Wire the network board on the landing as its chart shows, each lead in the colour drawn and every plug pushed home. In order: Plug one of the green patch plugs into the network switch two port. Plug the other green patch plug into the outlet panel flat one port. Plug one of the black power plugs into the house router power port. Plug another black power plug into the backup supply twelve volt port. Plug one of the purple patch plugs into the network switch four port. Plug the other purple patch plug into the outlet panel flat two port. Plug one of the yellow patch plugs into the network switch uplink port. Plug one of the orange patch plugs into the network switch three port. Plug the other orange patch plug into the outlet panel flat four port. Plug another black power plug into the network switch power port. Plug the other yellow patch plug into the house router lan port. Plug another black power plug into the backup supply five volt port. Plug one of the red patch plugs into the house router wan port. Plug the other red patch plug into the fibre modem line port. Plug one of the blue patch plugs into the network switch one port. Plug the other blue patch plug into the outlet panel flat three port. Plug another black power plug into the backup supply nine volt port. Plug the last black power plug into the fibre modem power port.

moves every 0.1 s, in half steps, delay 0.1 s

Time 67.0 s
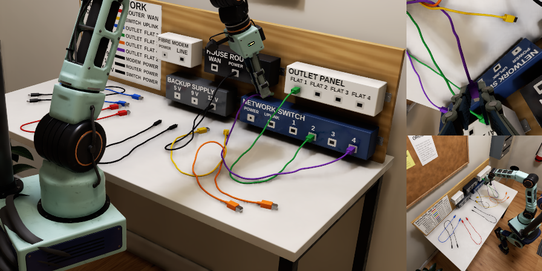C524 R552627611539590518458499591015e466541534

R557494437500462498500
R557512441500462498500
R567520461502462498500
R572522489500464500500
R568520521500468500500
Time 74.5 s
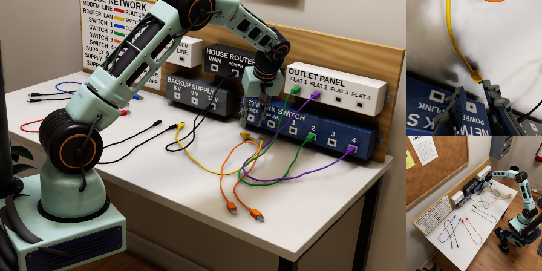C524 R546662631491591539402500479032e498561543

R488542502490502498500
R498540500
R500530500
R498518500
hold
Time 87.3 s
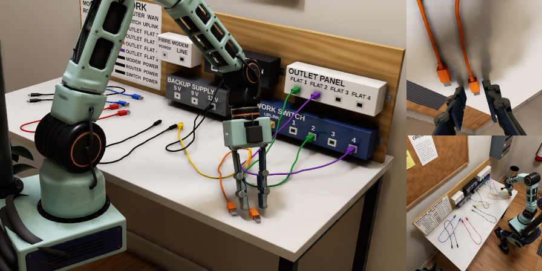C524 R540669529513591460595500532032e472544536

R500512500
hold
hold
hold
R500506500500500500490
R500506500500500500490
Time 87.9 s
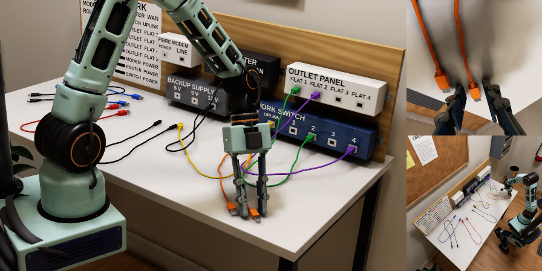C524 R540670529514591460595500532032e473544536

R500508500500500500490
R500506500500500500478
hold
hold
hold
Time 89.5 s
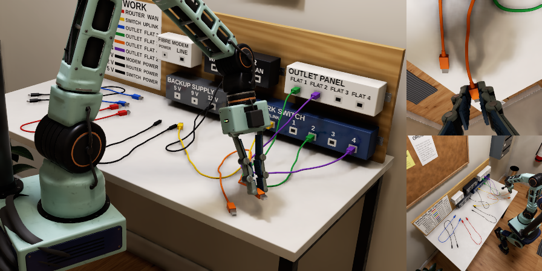C524 R542657532524590464582500557015e462538526

R516478524500462498500
R518482524500462498500
R520484524500464498500
R520486524500464498500
R520488526500462498500
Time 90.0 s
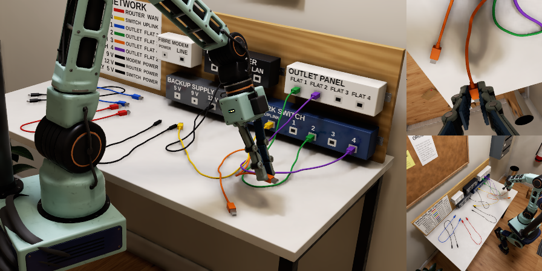C524 R547651539536590475558500582015e458537522

R520490528500464498500
R522492528500464498500
R522494526500462498500
R522494526500462498500
R522496526500464498500
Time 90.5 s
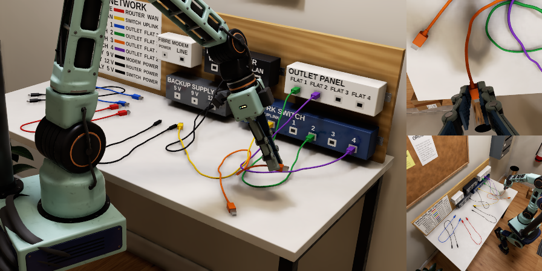C524 R552649546543589487529500596015e458537520

R522496528500464498500
R522496528500464498500
R522496528500462498500
R524498526500462500500
R524500526502462500500
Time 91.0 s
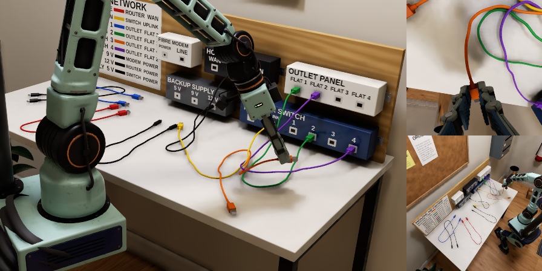C524 R559648554546589504491500600015e460537520

R524500528502462498500
R524498528500462496500
R524502528500462498500
R524502526502462498500
R524502528502462498500
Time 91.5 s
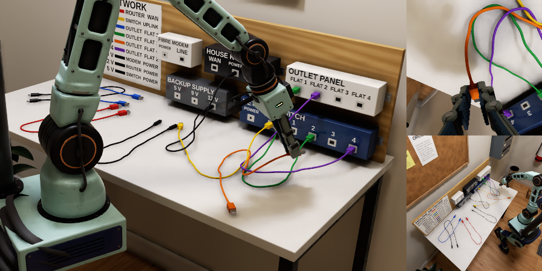C524 R564648561543588518460500592015e466538520

R524502528500462498500
R524506528500462498500
R524508528502462498500
R526510530502462498500
R535518545502470498500
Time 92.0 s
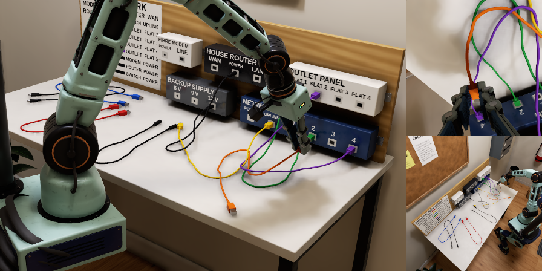C524 R572650569534588534428500570015e480543518

R545528561500476500500
R553536571500486500500
R557536579
R553530573
R545524565
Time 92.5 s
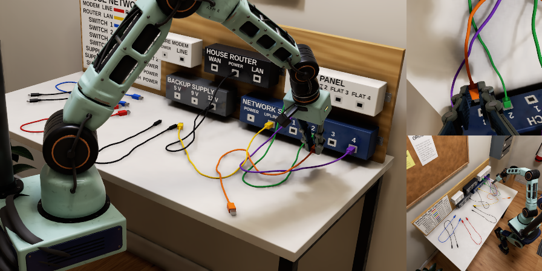C524 R585658587527588540418499558015e498555527

R535516551
R526508534
R514502516
R504500506
hold
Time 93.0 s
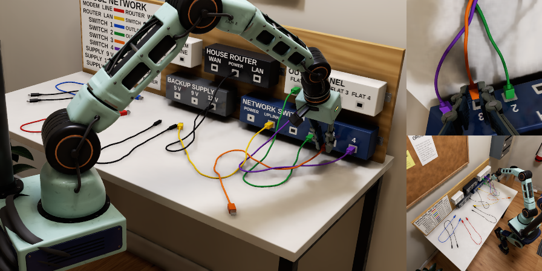C524 R592661597528588539419500558015e503560532

R500500500
R502500500
R506500504
R508502508
R508502510
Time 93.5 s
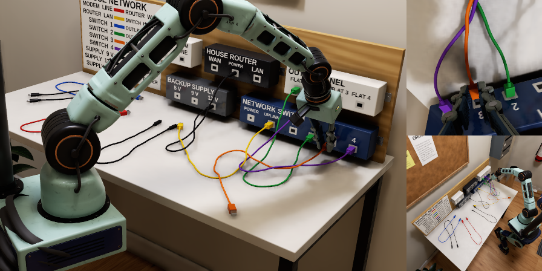C524 R593662598528587540419500558015e504561533

R508500508
R506498508
R506500508
R506500508
R506498508
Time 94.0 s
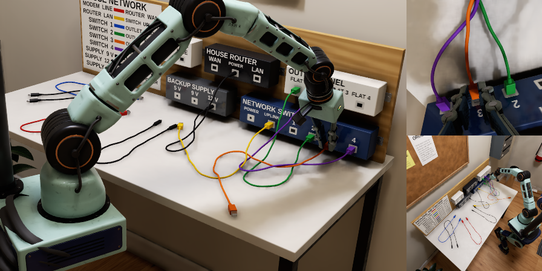C524 R595662600528588539419500558015e505563534

hold
hold
hold
R508500510
R512500516
R514500518
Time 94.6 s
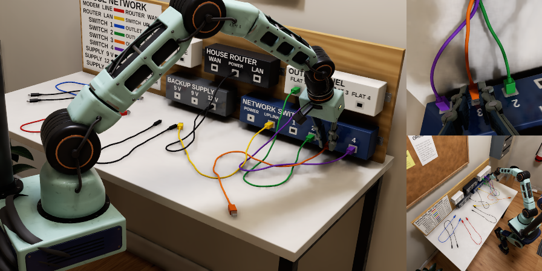C524 R595662601528588539419500558015e505564535

R516500520
R516502522
R516502520
R516502520
hold
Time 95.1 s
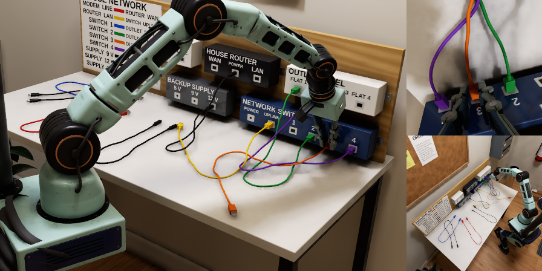C524 R595661601527589538419500558015e506565537

R512502516
R508502512
R506502508
R504502506
R504502504
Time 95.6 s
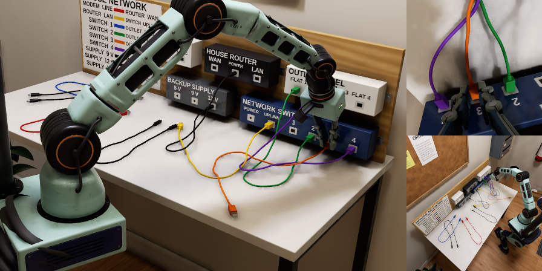C524 R595662601528588538419500558015e505564536

hold
R504502506502500498500
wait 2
R504500504500500500500
R504498504496500502500
R506498508494500504500
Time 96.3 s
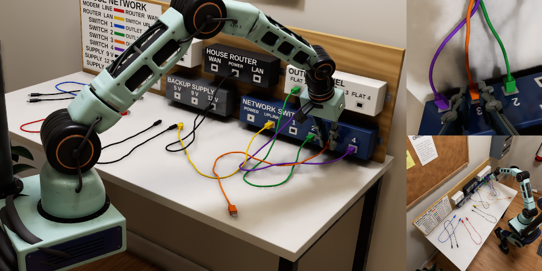C524 R595661601527588538419500558015e505564537

R510496514494500504500
R512498516
R512500518
R510500514
R512500516
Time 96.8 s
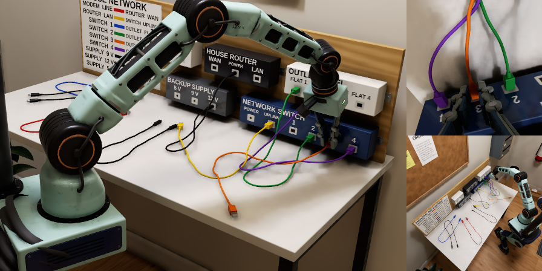C524 R596661602524591534419500558015e506567540

R512500516504500496500
R510502514
R506502510506502496500
R504502504
R500500502
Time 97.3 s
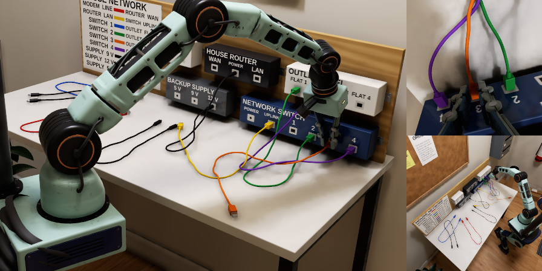C524 R596661602525590535419500559015e506566539

R498500500
R498500498
hold
hold
R500500500500500500517
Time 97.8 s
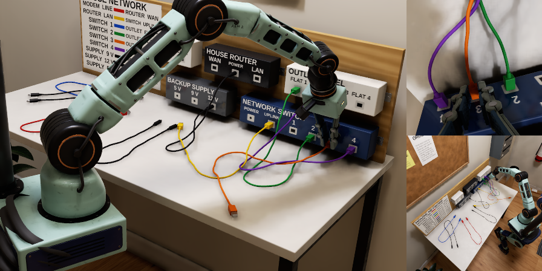C524 R596661602526590536419500559015e506566538

hold
hold
R500500498
hold
hold
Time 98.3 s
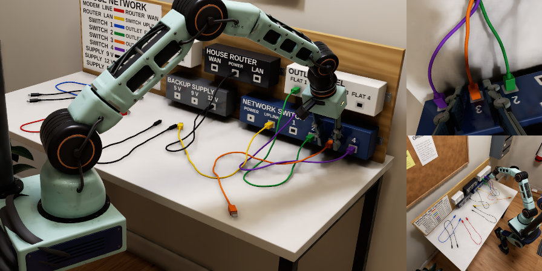C524 R596661602526590536419500559032e506566538

R494494494
R484482480
R473470462
R461464445
R451466433
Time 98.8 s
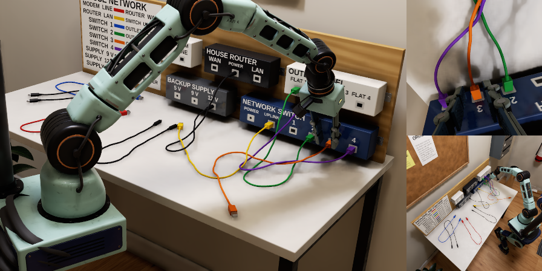C524 R592657596526590536419500559032e500558532

R445470425
R441474419498502502500
R439478419498506502500
R445484431500514502500
R459490451500526502500
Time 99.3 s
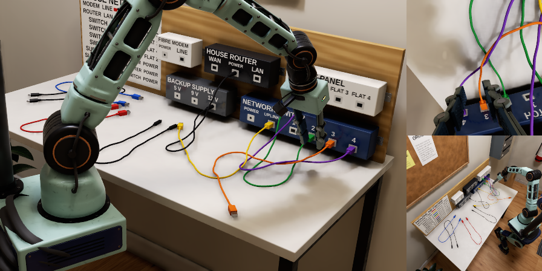C524 R578650577528590535421501561032e486546522

R468496466498534502500
R470498470498536502500
R472496472500536502500
R474496474500536502500
R472496474498538502500
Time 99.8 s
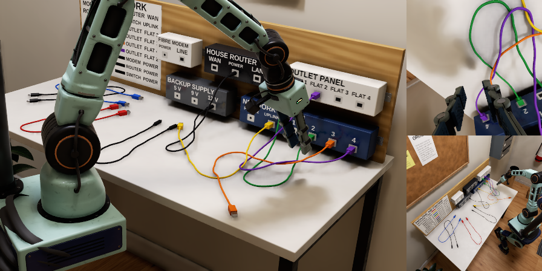C524 R568647566537590525445500583032e470539521

R472498474498538502500
R474498476500536500500
R472498476500536502500
R470500476498538502500
R472500476498538502500
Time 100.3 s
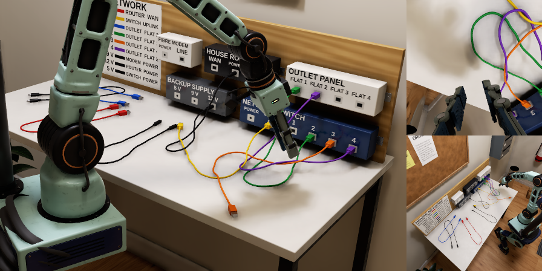C524 R561647560542590512473500596032e462538521

R472500476500538502500
R472500474500538502500
R472500476500536502500
R472498478500536500500
R472500476498538500500
